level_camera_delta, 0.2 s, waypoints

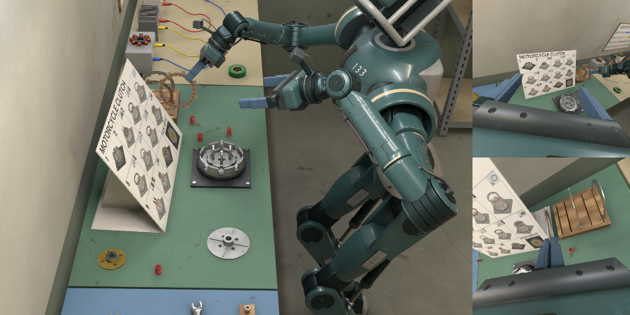R -109 1062 1672, -64 73 -23, -1 30 95, 3. L 71 820 1236, -82 38 42, 48 8 87, 110. Base. Camera 1236, 2 63 77, 100 -3 0

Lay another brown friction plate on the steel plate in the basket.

R530495475482497495497 L500500500
